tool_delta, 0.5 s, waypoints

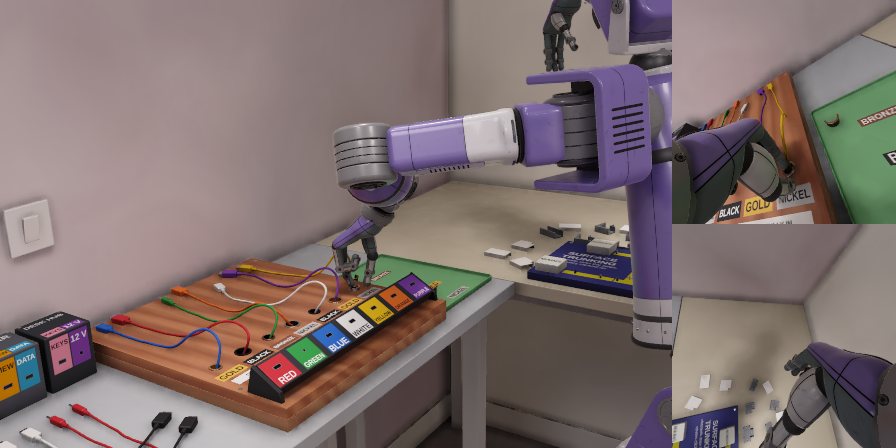R 519 208 1940, 9 88 -46, -22 47 85, 96, tips 15 -12 123, 21 106 124, 4 106 125, -13 107 122. L 19 583 1524, 9 99 -10, 93 -12 -34, 7, tips 15 -32 124, 15 -64 126, 6 -44 74, -10 -40 66. Base. Camera 645, -1 29 96, 100 5 0

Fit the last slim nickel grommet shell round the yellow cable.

R500500500t500500500 L497511487500500500499t500501500i500503499m500500500r500499499 B500500500
